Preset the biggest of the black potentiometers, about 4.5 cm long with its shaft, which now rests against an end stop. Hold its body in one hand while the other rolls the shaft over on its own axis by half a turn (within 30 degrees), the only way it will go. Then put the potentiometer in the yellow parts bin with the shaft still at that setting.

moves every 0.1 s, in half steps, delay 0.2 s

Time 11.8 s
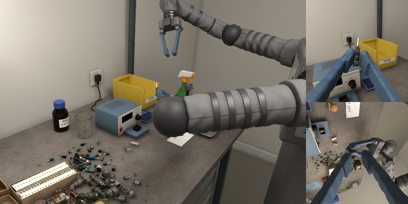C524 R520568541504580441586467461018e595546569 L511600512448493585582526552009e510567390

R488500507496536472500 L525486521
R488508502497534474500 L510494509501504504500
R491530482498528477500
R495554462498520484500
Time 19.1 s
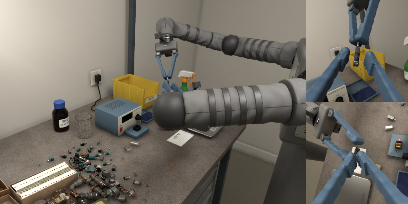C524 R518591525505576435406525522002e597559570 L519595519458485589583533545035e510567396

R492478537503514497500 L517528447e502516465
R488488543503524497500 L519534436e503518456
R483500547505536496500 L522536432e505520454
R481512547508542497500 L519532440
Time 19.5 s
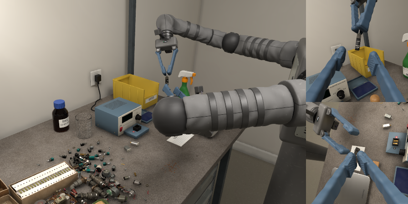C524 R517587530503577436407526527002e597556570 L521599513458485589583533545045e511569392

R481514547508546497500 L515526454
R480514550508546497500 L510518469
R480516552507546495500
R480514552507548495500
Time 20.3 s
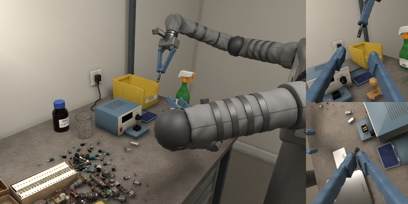C524 R511591547475582448435525572002e606561577 L525605502458485589583533545045e512573383

R480514552507546495500
R480514552507548495500
R482516551508548497500
R483514553508548497500
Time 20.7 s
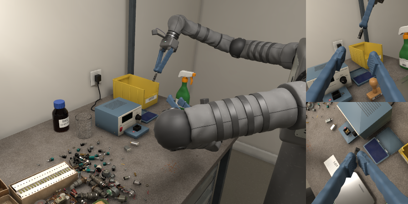C524 R507594556465585460458524588002e610563579 L525605502458485589583533545045e512573383

R483514553507546495500
R480514552507546495500
R480516552509546495500
R482516551509548495500
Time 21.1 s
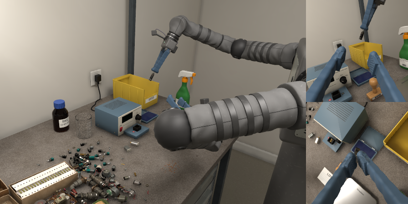C524 R504596565458587475485521597002e612564580 L525605502458485589583533545045e512573383

R482514551509548497500
R483514553508548497500
R483514553507546495500
R483514553507546495500
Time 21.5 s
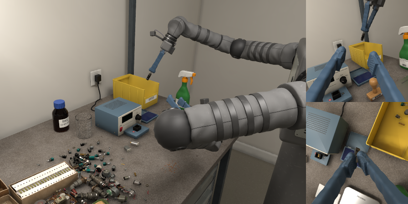C524 R501599574455589492514516598002e610564579 L525605502458485589583533545045e512573383

R484514550509546495500
R484516550509548495500
R485516552509548495500
R485514552508548497500e467476480
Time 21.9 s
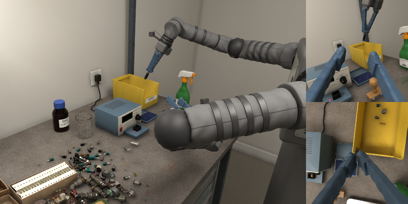C524 R498602583458590508541511591002e607563577 L525605502458485589583533545045e512573383

R485514552509548497500e465464479
R485514552509546497500e461460474
R486514550507546495500e454462466
R487512547507542495500e452468462
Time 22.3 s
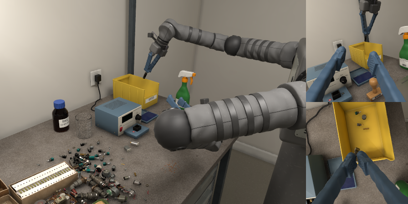C524 R495604592465591523565506575002e601560574 L525605502458485589583533545045e512573383

R489510540508538497500e454476461
R491506533508530497500
R492506526506524498500
R496504518504516499500
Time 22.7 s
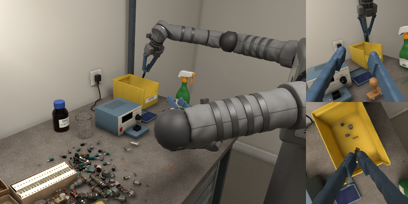C524 R493607600474590534582502557002e593554568 L525605502458485589583533545045e512573383

hold
R499500503
hold
hold
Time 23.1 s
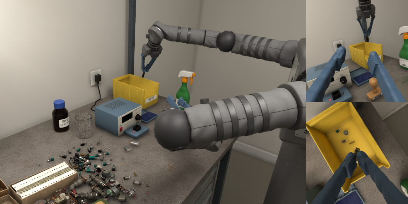C524 R492607603478590538587500549002e588553563 L525605502458485589583533545045e512573383

R499512503
R499524503
R498538505500502500500
R496544506
R496552508
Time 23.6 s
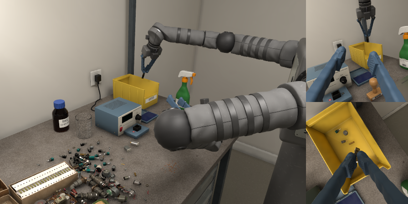C524 R492610603478590538587500549002e588554563 L525605502458485589583533545045e512573383

R495556508
R495564510
R496570512498502501500
R496576512
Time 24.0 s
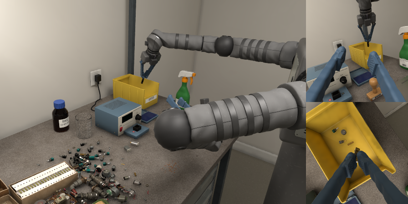C524 R491619605479590538587500549002e587558561 L525605502458485589583533545045e512573383

R495578510
R495574508
R496570506
R500564500
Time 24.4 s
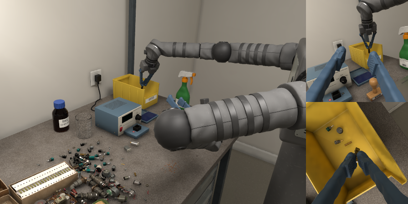C524 R491632607479590537588501548002e584564556 L525605502458485589583533545045e512573383

R502556495
R508546487
R510534481
R512528481
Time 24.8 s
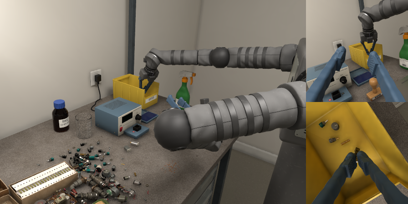C524 R491643606479590538588500548002e581570551 L525605502458485589583533545045e512573383

R512526481
R508520487
R507514489
R504510494
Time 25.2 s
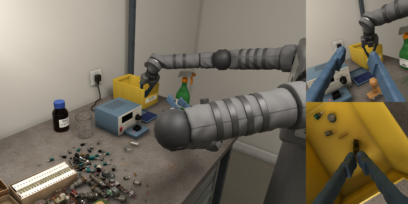C524 R492647603479590538588500548002e585573555 L525605502458485589583533545045e512573383

hold
hold
hold
R500500500500500500514
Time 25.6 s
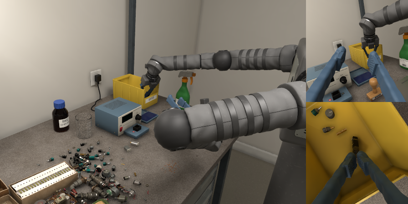C524 R493649602479590538588500548002e586575557 L525605502458485589583533545045e512573383

hold
hold
hold
R500496500
R500484500
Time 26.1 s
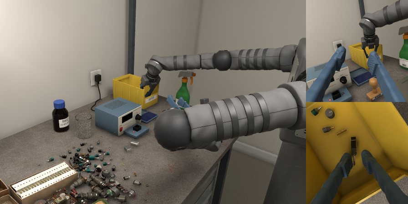C524 R493649602479590538588500548020e586575557 L525605502458485589583533545045e512573383

R500466500
R500442500
R501422497e510450526
R505400492
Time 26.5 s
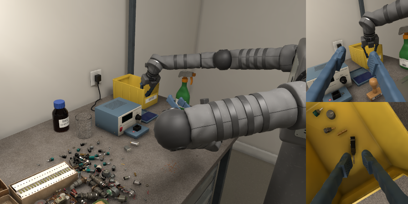C524 R493647602479590538588500548020e587573558 L525605502458485589583533545045e512573383

R510388486499500498525
R511388483
R510398481
R509418484
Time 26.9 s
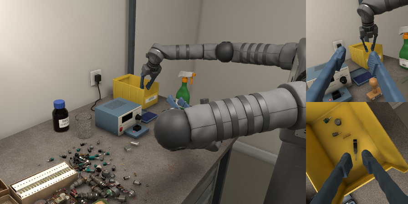C524 R494631601479590538588500548020e590564563 L525605502458485589583533545045e512573383

R509438488
R504464492
R501482496
hold
